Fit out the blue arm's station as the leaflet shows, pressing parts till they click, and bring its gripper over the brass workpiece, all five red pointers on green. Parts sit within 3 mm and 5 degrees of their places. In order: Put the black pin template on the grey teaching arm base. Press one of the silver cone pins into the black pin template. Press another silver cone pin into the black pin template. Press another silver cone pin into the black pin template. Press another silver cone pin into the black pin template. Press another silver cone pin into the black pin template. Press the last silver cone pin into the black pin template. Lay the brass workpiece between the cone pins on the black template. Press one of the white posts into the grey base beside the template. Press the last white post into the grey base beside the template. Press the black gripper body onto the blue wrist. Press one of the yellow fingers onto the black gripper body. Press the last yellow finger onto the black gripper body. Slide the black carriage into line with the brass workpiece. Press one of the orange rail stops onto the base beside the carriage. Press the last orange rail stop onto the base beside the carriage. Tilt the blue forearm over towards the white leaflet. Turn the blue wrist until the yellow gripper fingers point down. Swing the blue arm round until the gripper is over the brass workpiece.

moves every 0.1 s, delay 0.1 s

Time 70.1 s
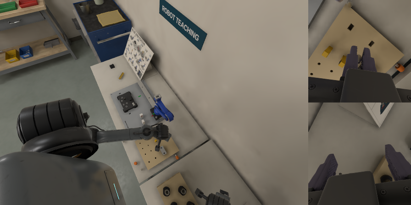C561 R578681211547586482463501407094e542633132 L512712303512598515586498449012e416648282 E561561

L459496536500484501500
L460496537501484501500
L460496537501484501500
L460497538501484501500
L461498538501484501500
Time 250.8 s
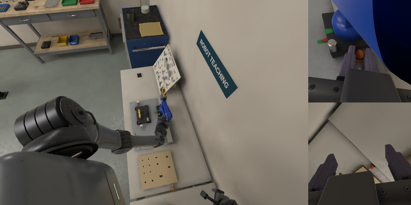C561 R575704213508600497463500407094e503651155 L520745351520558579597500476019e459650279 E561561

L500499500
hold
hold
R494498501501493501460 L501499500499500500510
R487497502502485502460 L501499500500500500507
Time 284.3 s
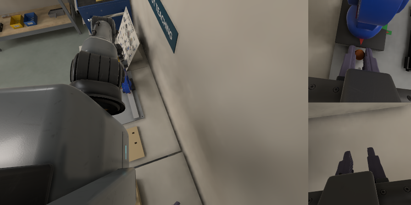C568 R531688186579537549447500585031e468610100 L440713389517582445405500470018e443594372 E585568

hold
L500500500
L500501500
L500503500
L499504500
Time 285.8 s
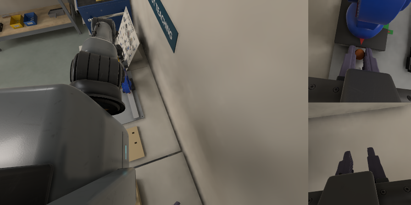C568 R531688186579537549447500585031e468610100 L440714388517582445405500470018e443595372 E585568

L500499500500500500510
L500499500500500500507
hold
hold
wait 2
L499499501
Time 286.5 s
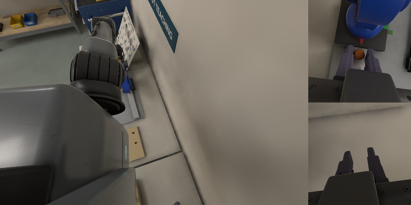C568 R531688186579537549447500585031e468610100 L440714388517582445405500470025e443595372 E585568

L498492506
L497484510
L497475511
L497469508
L498470505
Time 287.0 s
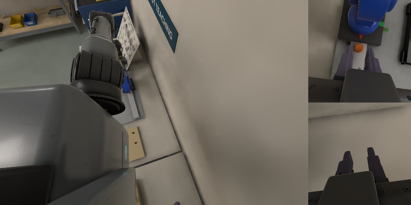C568 R531688186579537549447500585031e468610100 L438705392517582446405500470025e443590374 E585568

L500476502
L501487500499500500500
L500496499
hold
hold
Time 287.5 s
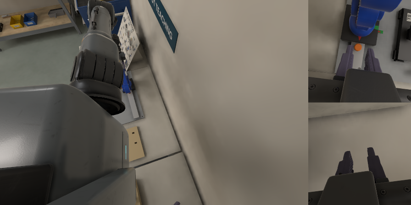C568 R531688186579537549447500585031e468610100 L438697393517582445405500470025e445581376 E585568

hold
R499500502501500501500
R497501506504501502500
R495502513508501504500
R492502520512502507500
R489501526516502510500e491511508
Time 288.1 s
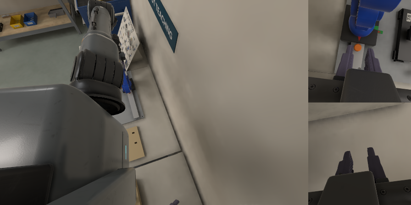C568 R529688189578536551448493585031e467611101 L438697393517582445405500470025e445581376 E585568

R486500532519503513500e487513510
R484499538523503515500e486515513
R483497543526504517500e485516516
R481495546529504520500e482517519
R480491549532505522500e479517521
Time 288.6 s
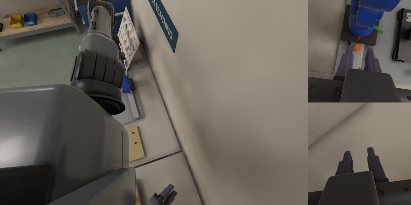C568 R522688208573534560461448576031e460619107 L438697393517582445405500470025e445581376 E585568

R480487551534505524500e478518524
R482482552535505526500e476517526
R483478552537505528500e474515528
R484474551538504529500e473513531
R486471548538504530500e473511533
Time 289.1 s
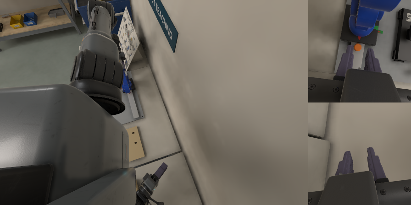C568 R512679236566522572504404526031e447628121 L438697393517582445405500470025e445581376 E585568

R489467545539503531500e472508534
R492464542539503531500e472506536
R495463537538502530500e473504537
R499463533538501530500e475501537
R502463528537500529500e476498537
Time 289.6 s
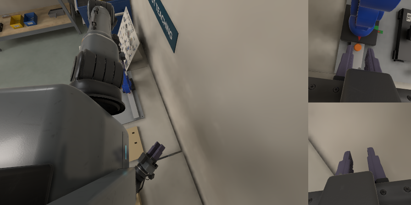C568 R506663258563506577552423463031e431633141 L438697393517582445405500470025e445581376 E585568

R504464523535500527500e478496537
R505465519534499525500e480495535 L500500500
R506467515532498523500e482493534
R508470511530498521500e484492532
R509473507528498519500e487492529
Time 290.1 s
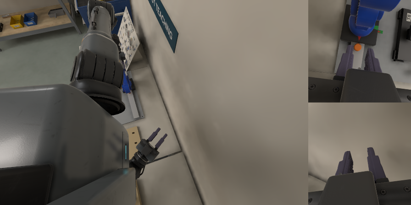C568 R509642273565485574575503434031e419630161 L438697393517582445405500470025e445581376 E585568

R508477505525498517500e489492526
R508480503521498514500e491492523
R507483502518498512500e493493520
R506486501515498509500e495494516
R505490500512498507500e496495513
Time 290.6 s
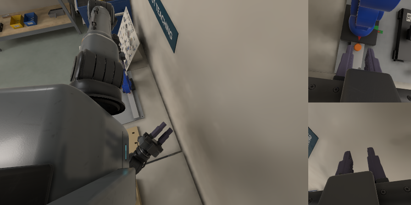C568 R513629275569473567569552450031e413626175 L438696393517582445405500470025e445581376 E585568

R503493500508499505500
R502496500505500503500
hold
hold
hold
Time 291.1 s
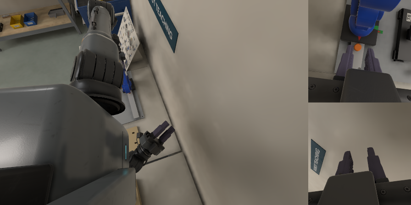C568 R515626275571470564565564459031e412624179 L438696393517582445405500470025e445581376 E585568

B498500505
B492499519
B484497537
B478496551
B476496555
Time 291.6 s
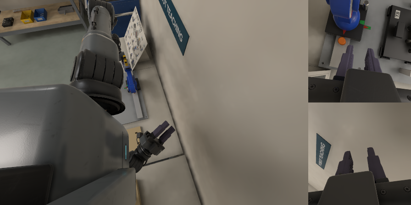C568 R515626275571470564565564459031e412624181 L438696393517582445405500470025e449581377 E585568

B479496550
B485497537
B492499518
B495500512
B491501522
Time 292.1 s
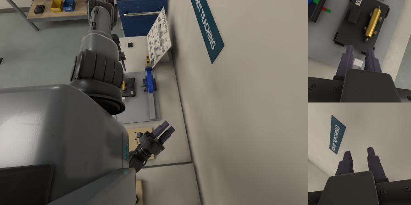C568 R514626275571470564564564459031e412624180 L438697393517582445405500470025e446581376 E585568

B483501540
B477501552
B476501555
B480501548
B486500533
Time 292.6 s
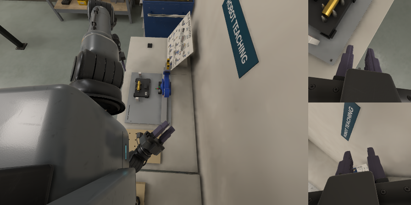C568 R514626275571470564564564459031e413624180 L438696393517582445405499470025e449581376 E585568

B493500515
B495501512
B490503526
B482505544
B477506555
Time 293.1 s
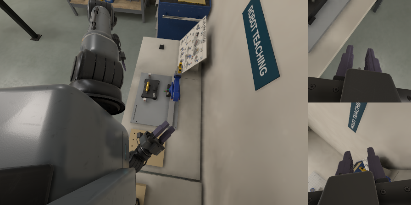C568 R515626275571470564565564459031e412624180 L439697393517582445405500470025e448581376 E585568

B477506555
B482505545
B489503527
B495501513
B495503515
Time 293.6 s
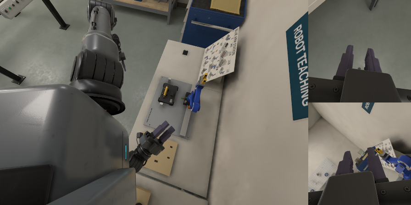C568 R514626275571470564564564459031e412624180 L438696393517582445405500470025e446581376 E585568

B489506531
B482509548
B479510556
B480510553
B484507541
